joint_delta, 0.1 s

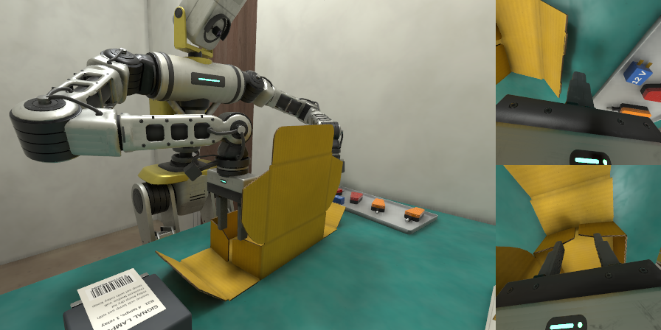R joints 60 40 -77 113 65 -92 -21, 377 -131 883, 1 0 -100, -100 -2 -1, 52. L joints 37 70 -59 119 63 -69 47, 375 285 861, 18 -10 -98, 0 99 -10, 0. Torso joints 453. Base. Camera 752 -455 1129, -70 68 -22, 69 72 3

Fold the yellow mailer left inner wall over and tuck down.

R495498496488498506493501 L493491473472522574475500 T499 B500500500
